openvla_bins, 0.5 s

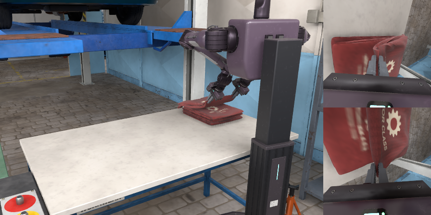R 482 -78 2029, -33 60 73, -42 -78 46, 7. L 300 -43 1919, -32 60 73, -42 -79 45, 5. Base. Camera 681, 0 -95 -30

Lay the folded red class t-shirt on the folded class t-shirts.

141 162 117 122 130 123 14 140 162 117 122 128 124 0 128 128 128
